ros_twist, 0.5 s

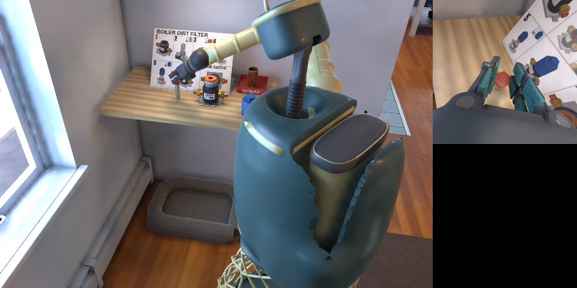R 874 -240 129, 76 -2 -65, -2 -100 0, 29. Base. Camera -448 789 987, 57 -56 -60, -70 -71 0

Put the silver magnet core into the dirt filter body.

twist: {linear: {x: -0.065, y: -0.046, z: 0.161}, angular: {x: -0.12, y: 0.00, z: 0.05}}
gripper: {position: 0.000}
cmd_vel: {linear: {x: 0.000, y: 0.000}, angular: {z: 0.000}}
